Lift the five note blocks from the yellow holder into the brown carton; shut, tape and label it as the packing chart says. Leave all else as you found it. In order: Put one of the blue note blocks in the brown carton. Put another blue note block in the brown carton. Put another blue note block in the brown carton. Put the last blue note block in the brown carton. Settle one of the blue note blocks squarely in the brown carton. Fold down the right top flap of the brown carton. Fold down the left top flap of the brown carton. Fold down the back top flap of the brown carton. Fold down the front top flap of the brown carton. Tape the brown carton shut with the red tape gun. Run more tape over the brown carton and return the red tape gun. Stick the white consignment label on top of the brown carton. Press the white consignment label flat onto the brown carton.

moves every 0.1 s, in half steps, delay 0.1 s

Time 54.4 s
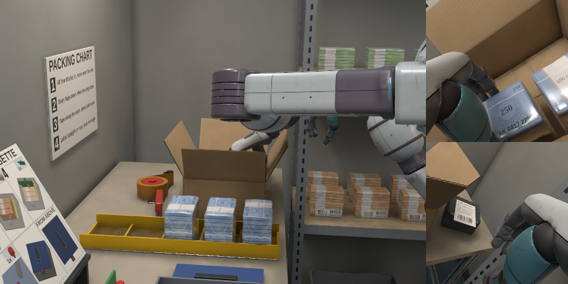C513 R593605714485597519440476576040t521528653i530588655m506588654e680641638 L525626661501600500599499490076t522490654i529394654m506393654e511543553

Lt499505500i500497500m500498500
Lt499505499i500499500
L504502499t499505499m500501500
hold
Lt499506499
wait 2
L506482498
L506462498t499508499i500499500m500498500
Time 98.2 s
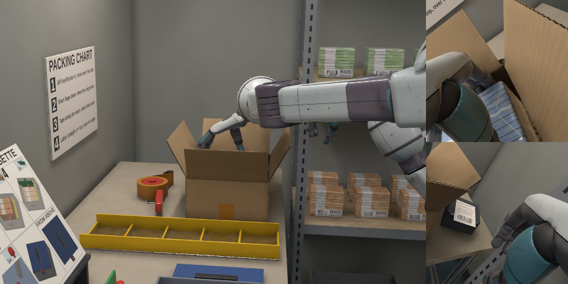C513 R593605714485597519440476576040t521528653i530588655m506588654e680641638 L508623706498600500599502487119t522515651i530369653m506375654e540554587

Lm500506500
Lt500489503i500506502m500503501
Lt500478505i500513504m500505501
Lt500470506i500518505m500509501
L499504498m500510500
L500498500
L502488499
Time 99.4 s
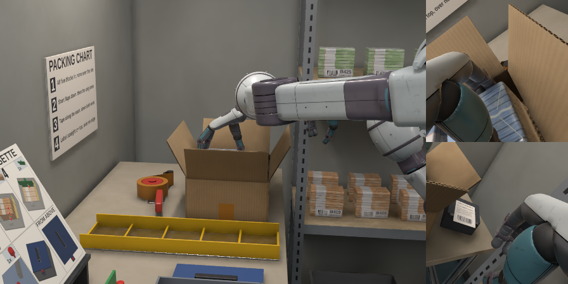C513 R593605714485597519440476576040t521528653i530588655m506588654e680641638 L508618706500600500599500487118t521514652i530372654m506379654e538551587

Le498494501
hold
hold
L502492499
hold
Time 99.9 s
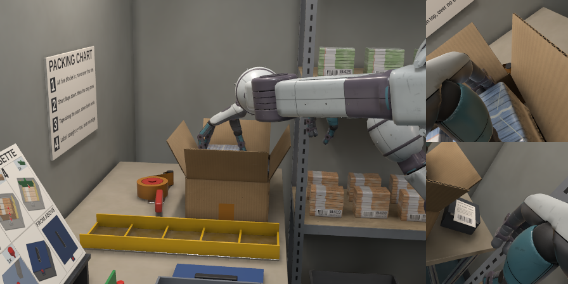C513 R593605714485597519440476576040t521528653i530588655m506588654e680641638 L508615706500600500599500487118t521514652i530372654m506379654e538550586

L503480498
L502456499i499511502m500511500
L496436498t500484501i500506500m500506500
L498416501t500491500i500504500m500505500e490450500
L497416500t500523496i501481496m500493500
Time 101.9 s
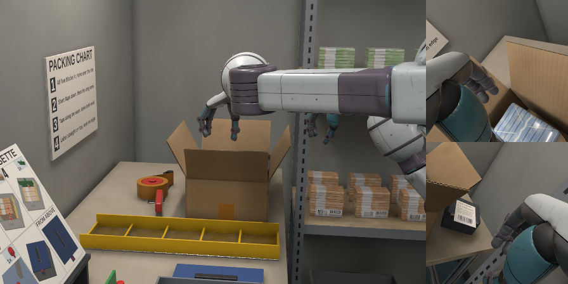C513 R593605714485597519440476576040t521528653i530588655m506588654e680641638 L506600702499600500581500441082t521491654i530386655m506391654e522543570

L491518494502554499500t500505499i500501499m500498500e476520463
L492518496502554499500t500503500i500503500e482522471
L493522500502554499500e489524479
L494520505502554499500
L493520508500554497500
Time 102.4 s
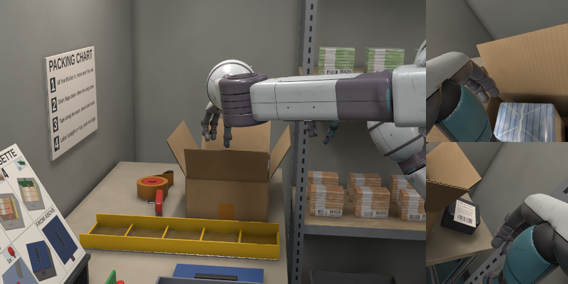C513 R593605714485597519440476576040t521528653i530588655m506588654e680641638 L504605701499600500545500411082t521493653i530391655m506391654e517547562

L493518510500554497500
L494522509502554499500e516514521
L494522509502552499500e522504529
L496526508502536499500e522508529
L498534504500516500500e516518518
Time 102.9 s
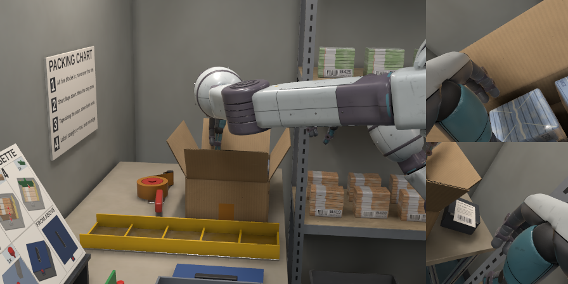C513 R593605714485597519440476576040t521528653i530588655m506588654e680641638 L503610703500600500498500400082t521494653i530391655m506391654e520552566

L501532502e508516507
L500512500500500500500
hold
L499500498
hold
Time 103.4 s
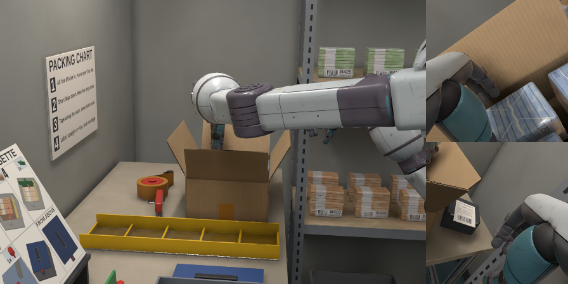C513 R593605714485597519440476576040t521528653i530588655m506588654e680641638 L502615704500600500491500400082t521494653i530391655m506391654e522554568

L498506501497500500500
L500514500493498500500
L500520500
L503518500
L500518500498500501500
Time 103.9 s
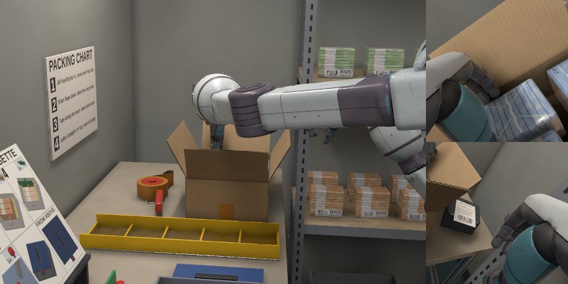C513 R593605714485597519440476576040t521528653i530588655m506588654e680641638 L502617704500600497492497400082t521494653i530391655m506391654e524554570

L500518500
L500516500
hold
hold
hold
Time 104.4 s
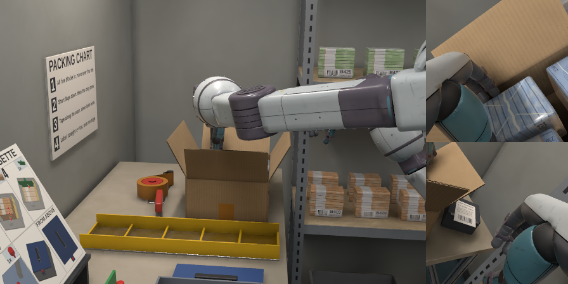C513 R594605713485597519440476576040t521528653i530588655m506588654e680641638 L502619703499600499492499400082t521494653i530390655m506391654e524556569

L501512502502500499500m500498501
L500512500506500498500i500499500m500499501
L500510497506500498500t500496500m500499500
Lt500492500
Lt500490500
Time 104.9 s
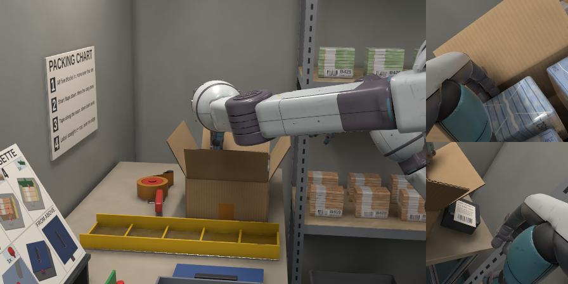C513 R593605713485597519440476576040t521528653i530588655m506588654e680641638 L502620703500600504492504400082t521493654i530390655m506391655e522559565

Lt500499500i500501500m500501500
Lt501494500i500507500m500504500
Lt501484499i500513500m500507499
Lt502477498i500516500m500509499
L500504500497502500500i500514500
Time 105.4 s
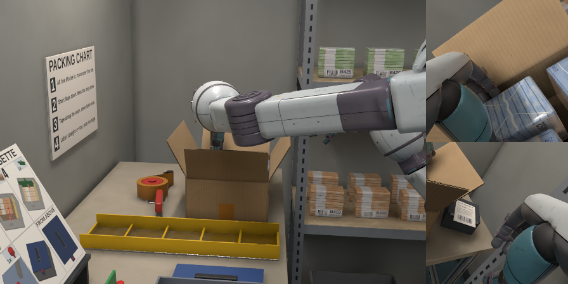C513 R593605714485597519440476576040t521528653i530588655m506588654e680641638 L502620703500600504492504400073t521486654i530393655m506393654e522559565

L500504493494506499500t501475497i500517499m500512499
L499504486494508499500
L499504478494506499500
L495504471
L494504466496502501500
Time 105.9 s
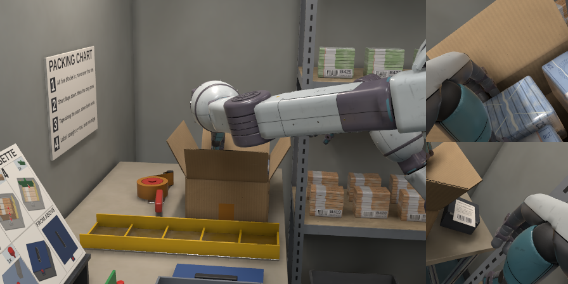C513 R594605714485597519440476576040t521528653i530588655m506588654e680641638 L503620702500600503488503401072t521485654i530392655m505392654e521559565

L494504466e481494475
L496504468
L494504472
L497504490
L498504507
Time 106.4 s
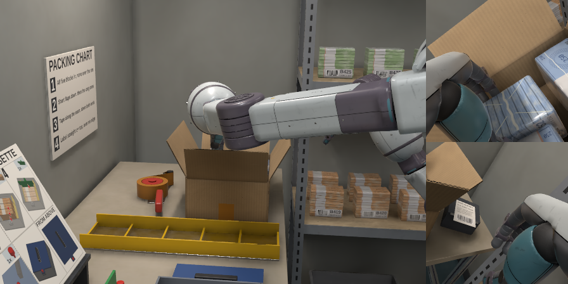C513 R593605714485597519440476576040t521528653i530588655m506588654e680641638 L501620695500600503488503401072t522485654i530392655m505393654e516559558

L502502519
L503504523
L503504528
L503504528t500480498i499511499m500507499
L503504520t501493500i500503500m500502500
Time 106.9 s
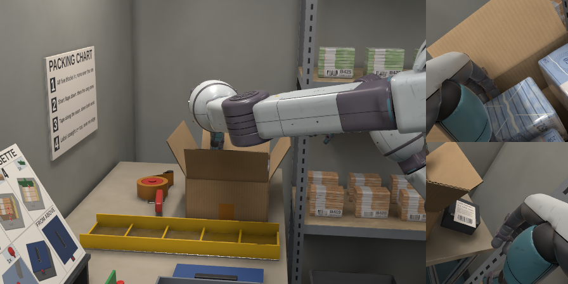C513 R593604713485597519440476576040t521528653i530588655m506588654e680641638 L502619699500600501487501401072t521488653i530395655m506395654e520558563

Lt501499500i500499500m500499500
Lt502499500i500498500
Lt502498500i500497500m500498500
Lt502498500m500498500
Lt502500500i500496500m500496500
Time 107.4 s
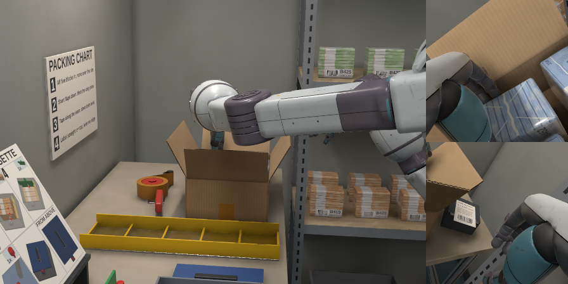C513 R593605714485597519440476576040t521528653i530588655m506588654e680641638 L502620701500600500487500401078t520492653i530393655m506394654e521558566

Lt502501501m500496500
Li500498500
Lt502498501m500499500
hold
Lt501497500
Lt501496500
hold
Lt501496500
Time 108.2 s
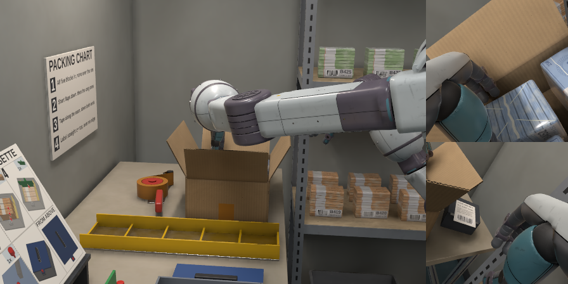C513 R593605714485597519440476576040t521528653i530588655m506588654e680641638 L502620701500600501487501401084t522495654i530390655m505390654e521558566

Lt500501500i500501500m500502500
L499500498i500505500m500505500
L499502496t500501500i500508500m500508500
L498502494t500501500i500510500m500510500
L500502493i500505500m500505500
L498500494i499500500m501500500
L498502491497500500500t500493501i500503500m500501500
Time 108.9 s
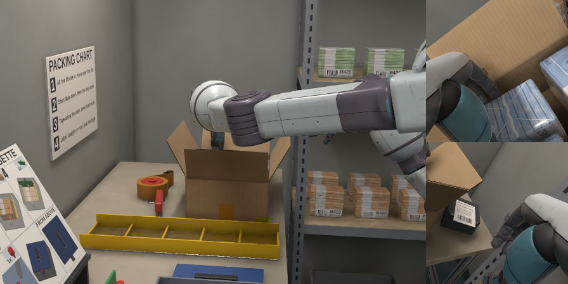C513 R593605714485597519440476576040t521528653i530588655m506588654e680641638 L502620700500600501487501401077t521497654i530399655m505399655e521558565

L497502480t500484500i500510499m500505499
L497502470t501475499i500516498m500509498
L496502462t501477498i500518498m500509498
L495500461t501476498i500520498m501511499e474498459
L494500462e477496460
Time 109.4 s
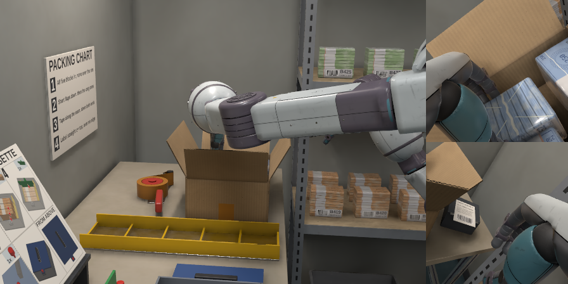C513 R593605714485597519440476576040t521528653i530588655m506588654e680641638 L502620696500600500488500401072t522491654i530398655m505398654e517559559

L493500465m500512498e480498465
L495500484t501479498e493498488
L498498501e506496511
L500494513e511494521
L501488517e511490521
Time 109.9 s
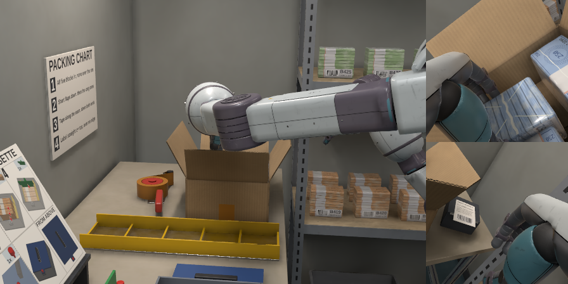C513 R593605714485597519440476576040t521528653i530588655m506588654e680641638 L501620692500600500487500401072t522490654i530398655m506398655e515558555

L503486523t500475498m500510498e514490525
L505486529e519490531
L506492531e521492534
L505492529
L505496519
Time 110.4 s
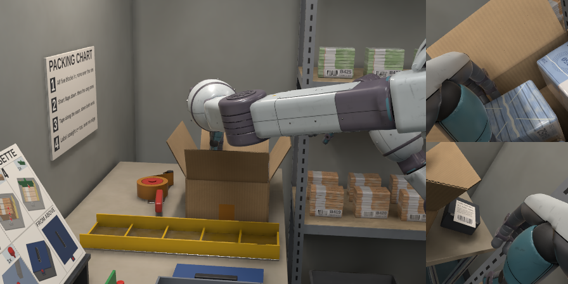C513 R593605714485597519440476576040t521528653i530588655m506588654e680641638 L501619697500600500487500401072t521492653i530400655m506400654e519557562

L502508509t501480499i500513498m500507499
Lt500493500i500504500m500502500
Lt500501500i500499500m500499500
hold
Li500499500m500499500
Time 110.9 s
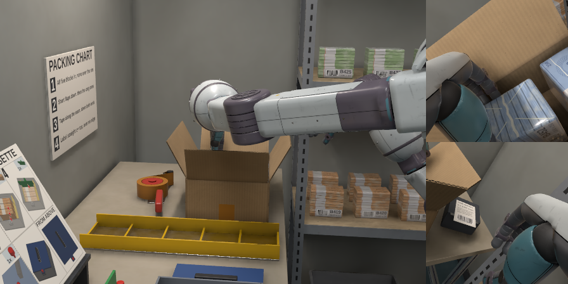C513 R593605714485597519440476576040t521528653i530588655m506588654e680641638 L502620700500600500487500401075t521494653i530399655m505399655e521558565

L502502499500500500500t500501500
Lt500502500i500497500m500497500
Lt500504500i500496500m500496500
Lt500503500
Lt501500500i500495500m500495500
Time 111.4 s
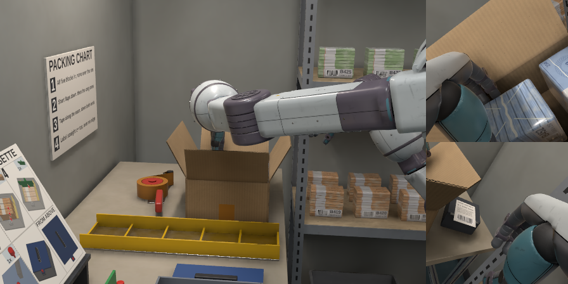C513 R593605714485597519440476576040t521528653i530588655m506588654e680641638 L502620700500600500487500401082t521497653i530395655m505395655e521558565

Lt501497500
Lt500496500
Lt500497500
hold
Lm501499500
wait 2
L500498500
L500496500
hold
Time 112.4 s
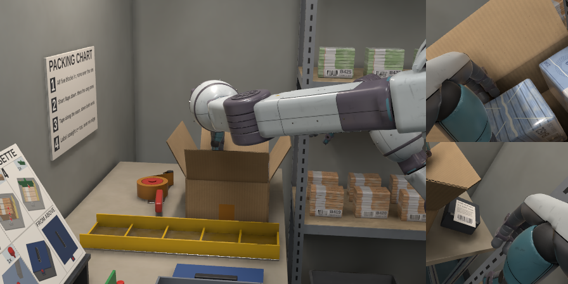C513 R593605714485597519440476576040t521528653i530588655m506588654e680641638 L502620700500600500488500401083t521494653i530391655m506391654e521558565

hold
Lt500499500
Lm499500500
L499502498
L499510496
L499518496
L500522497
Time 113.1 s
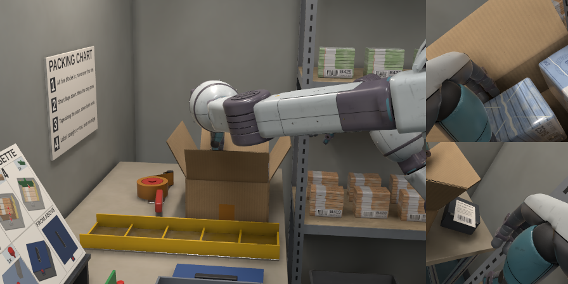C513 R593605714485597519440476576040t521528653i530588655m506588654e680641638 L502620700500600500487500401083t521494653i530391655m505390654e521558565

L500518500
L501514502m501499500
hold
Lm501497500
hold
Lt500497500i500502500m500499500
Lt500493500i500505500
